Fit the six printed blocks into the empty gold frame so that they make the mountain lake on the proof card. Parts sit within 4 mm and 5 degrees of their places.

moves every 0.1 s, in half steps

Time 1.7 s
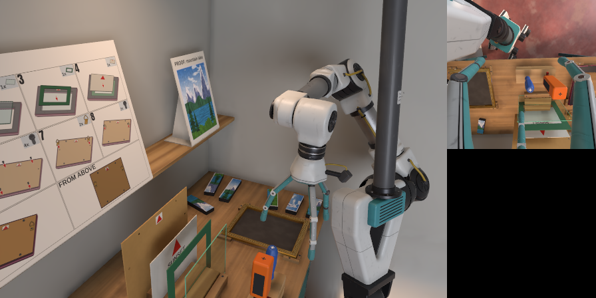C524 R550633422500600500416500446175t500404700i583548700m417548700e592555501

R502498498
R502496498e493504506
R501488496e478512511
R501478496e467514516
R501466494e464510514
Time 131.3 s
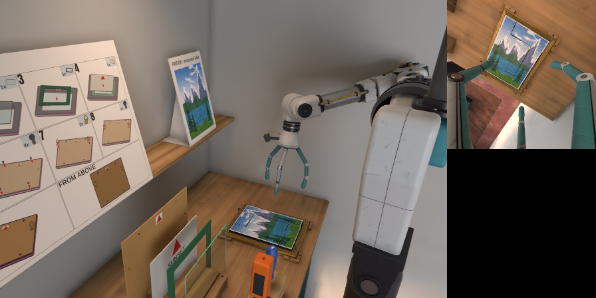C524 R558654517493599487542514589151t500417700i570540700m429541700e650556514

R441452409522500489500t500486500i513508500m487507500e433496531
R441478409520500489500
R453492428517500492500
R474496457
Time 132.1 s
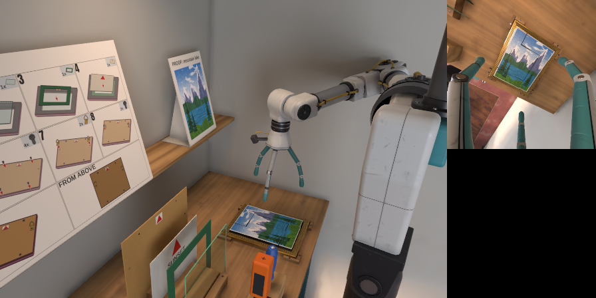C524 R548648502500600500543500590175t500403700i583548700m416548700e635556520

hold
hold
R500500498
hold
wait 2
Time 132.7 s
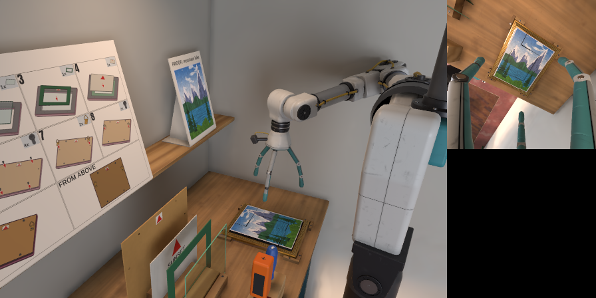C524 R548648503500600500543500590175t500403700i583548700m416548700e635556520

hold
hold
hold
hold
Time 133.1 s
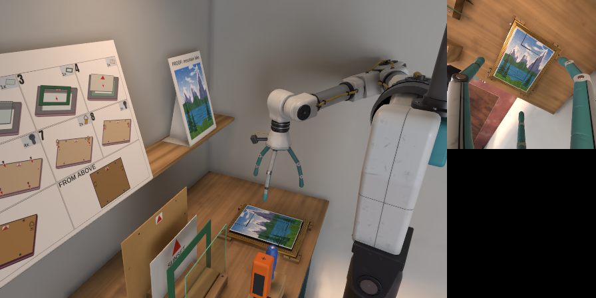C524 R548648503500600500543500590175t500403700i583548700m416548700e635556520

hold
hold
hold
hold
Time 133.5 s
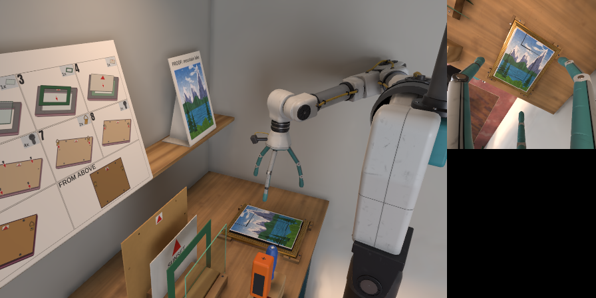C524 R548648503500600500543500590175t500403700i583548700m416548700e635556520

done
